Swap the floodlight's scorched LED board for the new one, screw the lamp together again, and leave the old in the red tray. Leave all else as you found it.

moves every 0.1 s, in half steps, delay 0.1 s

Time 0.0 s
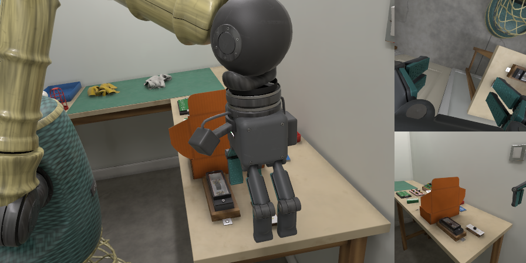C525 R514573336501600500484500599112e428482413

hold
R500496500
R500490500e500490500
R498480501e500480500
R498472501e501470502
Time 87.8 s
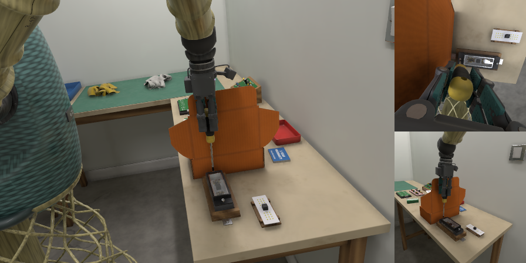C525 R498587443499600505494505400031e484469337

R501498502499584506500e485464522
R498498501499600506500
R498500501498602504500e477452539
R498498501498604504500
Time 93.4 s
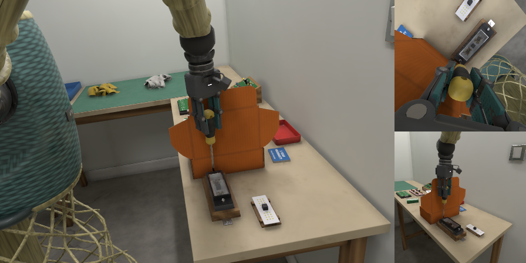C525 R498588443501600504421503439031e479458346

R497508502502396496500e527556463
R496508501500404497500e524550469
R497508500500440500500e517534479
R499508498501478502500
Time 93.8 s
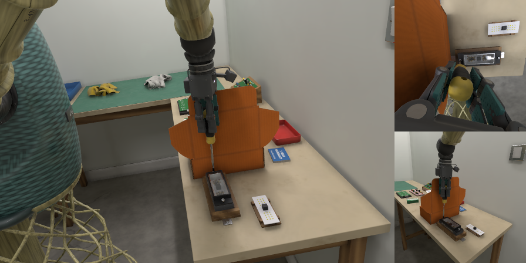C525 R498588444501600505485505401031e484468339

hold
hold
R498498501
R497490500
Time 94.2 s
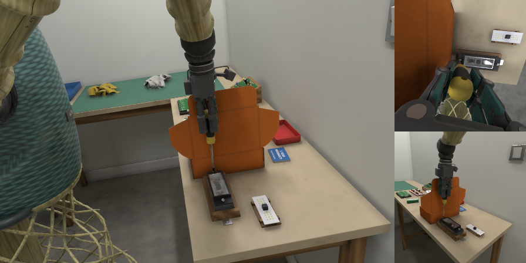C525 R498588443500600505494506400031e484470337

R497488500
R500492500498506501500
R501498502500544503500
R500500503499584506500e484464525
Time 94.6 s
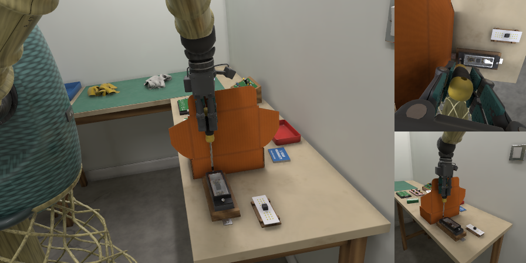C525 R498586443499600505492505400031e484469337

R498498501499600506500
R498498501499602506500e477452536
R498498501499602506500
R500498500498602507500e472450545
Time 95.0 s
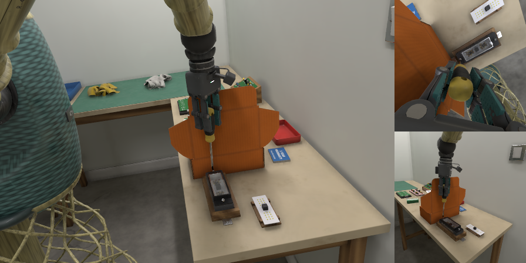C525 R498586444499600506429503430031e479460343

R498498501498604507500
R498498501499604506500e468448556
R498498501499602506500
R500498500498602507500
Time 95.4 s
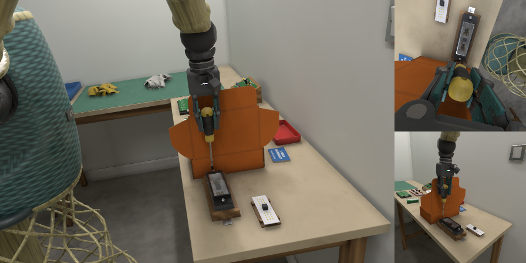C525 R498586443499600505400499502031e473448355

R500498500498604507500e459454571
R500498503499604506500
R498498501498602504500e459460574
R500498500497602505500
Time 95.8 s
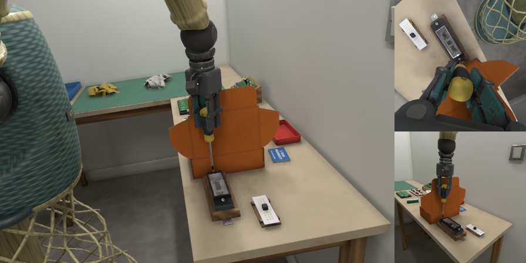C525 R498586444499600506432495573031e464438370

R500500500498602507500
R500500500499604506500
R501498502499604506500
R498498501499602506500
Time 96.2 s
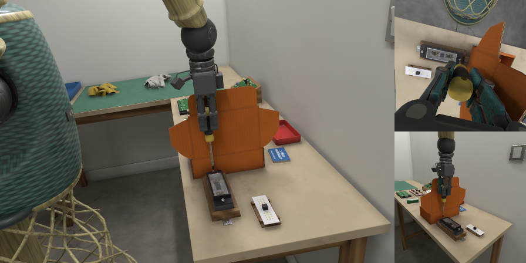C525 R498586444499600505505495600031e455430387

R500498500499602506500e463486565
R500498500499602506500
R500498500498602507500
R498498501498602507500e463498570
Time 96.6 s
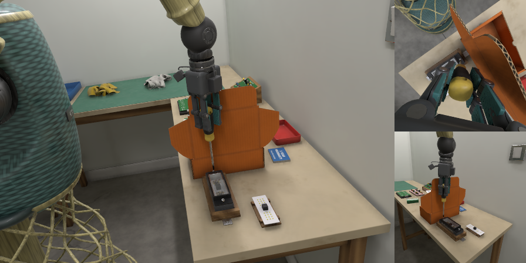C525 R498586444499600505575497566031e446427402

R500498503498602504500
R500500500498596504500
R500500500500564503500
R500498500500530503500
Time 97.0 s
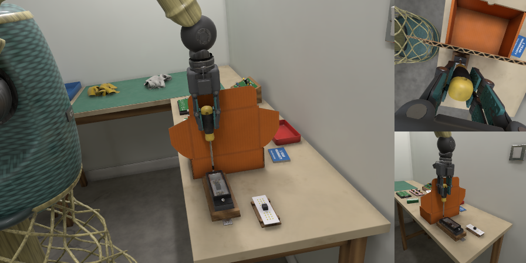C525 R498586444499600505600501495031e437427418

R500500497500510500500
R502500499500502500500
Re505500493
R498500501500500500500
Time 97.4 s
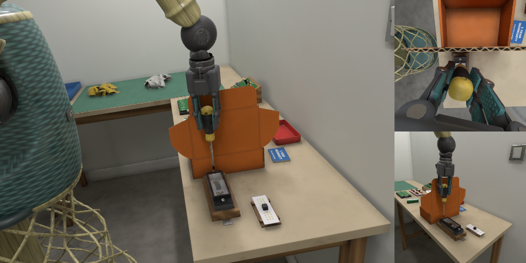C525 R499586444499600505598502481031e436427421

hold
hold
R498500501
R500504503
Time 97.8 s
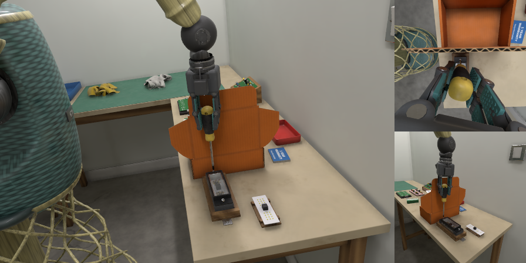C525 R498586444499600505598502481031e436427420

R500510503
R500512500500498500500
R500508500500488500500
R498502501502470499500
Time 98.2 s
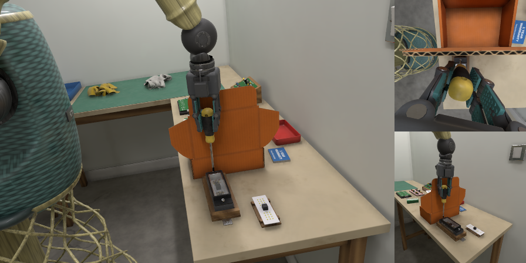C525 R498588444499600505598501481031e438428421

R497502500500438497500
R497504500502412496500
R497504500502400496500e542500424
R497504500502398496500
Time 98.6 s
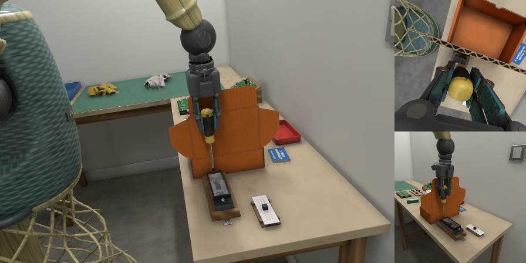C525 R498588444500600504597499525031e442428413

R498504497502398496500
R498504497502396496500
R499504498502396496500
R499504498502396496500e548522419
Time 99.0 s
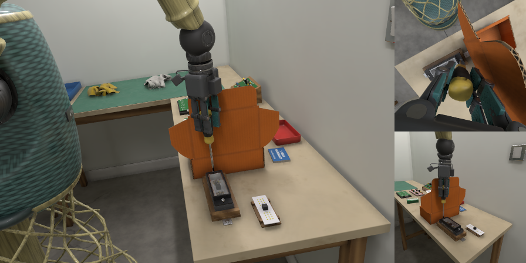C525 R498588444500600504551496586031e449429398

R499506498502398496500
R498506497503398498500
R499506498503396498500
R500506500502396496500e551542413
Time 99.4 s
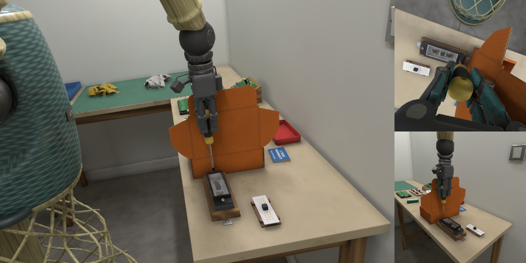C525 R498588443500600504475496597031e458433382

R502506499502398496500
R502506499503396498500
R502506499503396498500
R500506500503396498500e548560419
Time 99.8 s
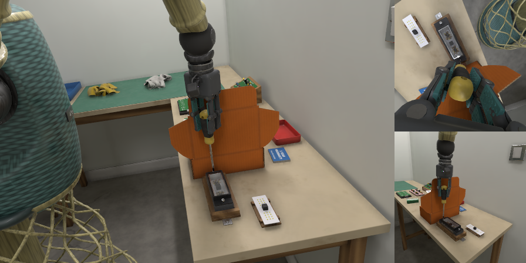C525 R498588443500600503414498550031e467441366

R498506501503396498500
R498506501503398498500e544566427
R498506501503398498500
R500506500502396499500
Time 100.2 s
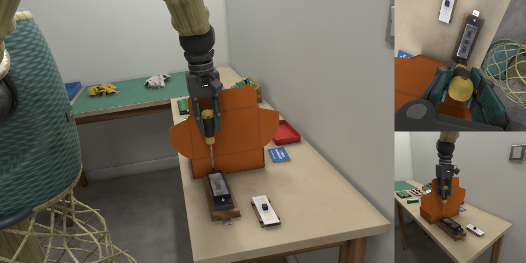C525 R498588443501600504403502474031e475452352

R498506501502396499500e533562448
R497506500502398499500
R497506500500398497500e529558459
R497506500500404497500
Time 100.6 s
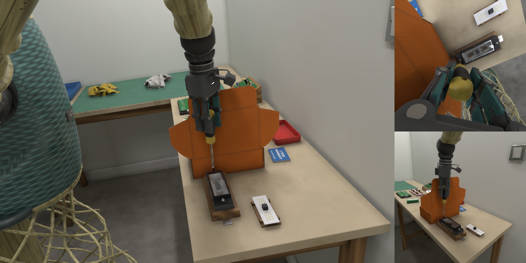C525 R498588443500600505450504413031e481463342

R497508500500440500500
hold
R497508500500496503500
hold
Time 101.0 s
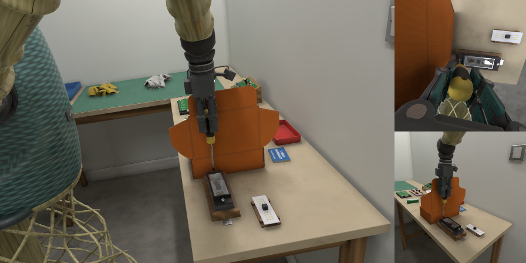C525 R498588443500600505494505400031e484469337

hold
R499498498
R497488500
R497488500
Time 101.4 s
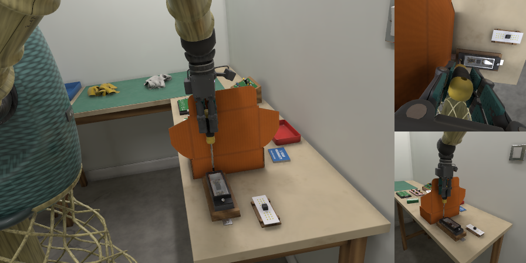C525 R498588443500600506494506400031e484470337

R499492498498508501500
R500498500500544503500e492482512
R501500502498582504500e486466524
R498498501499600506500
